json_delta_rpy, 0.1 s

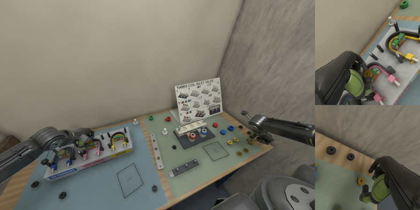R 234 -737 872, 0 0 -100, -26 -97 0, 21, tips 17 22 106, 17 72 108, 7 43 74, -10 40 66, -22 39 60. L 539 183 942, 0 0 -100, -93 37 0, 10, tips 17 -29 106, 18 -63 109, 7 -45 64, -10 -42 57, -22 -41 52. Base. Camera 102 -35 1454, 73 -30 -61, -37 -93 0

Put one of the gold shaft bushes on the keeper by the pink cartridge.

{"left": {"position": {"x": 0.8, "y": -1.0, "z": -1.0}, "grip": 0.00}}
